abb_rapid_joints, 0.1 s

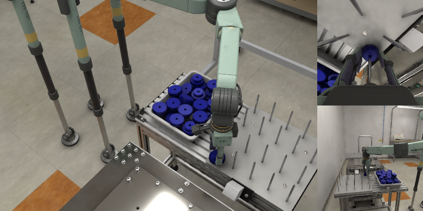R joints -6 86 97 82 93 82 79, 708 -332 46, 0 0 -100, 42 -91 0, 45. Torso joints 541. Base. Camera 834 -974 1016, -30 59 -75, 91 40 -4
MoveAbsJ [-6.4,85.7,97.5,81.8,93.4,81.9,79.0], vmax, fine, tool0;
g_MoveTo 45.0;
Set_torso [540.6];
Set_base [0.0,0.0,0.0];

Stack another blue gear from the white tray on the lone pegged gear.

MoveAbsJ [-6.5,86.3,97.0,82.1,93.0,82.4,78.8], vmax, fine, tool0;
Set_base [-0.1,0.0,0.0];
